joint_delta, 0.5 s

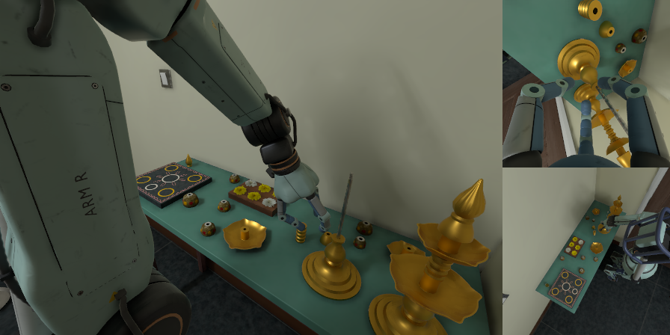R joints 0 -16 134 -35 39 80, 327 -92 157, 26 -36 -89, 52 -73 45, 41, tips 0 -29 146, 25 14 147, -25 14 146. Torso joints 153. Base. Camera -81 -229 489, 72 55 -44, 61 -80 0

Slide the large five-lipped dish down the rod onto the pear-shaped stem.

R312540493534565650491t500502500i497498499m504498500
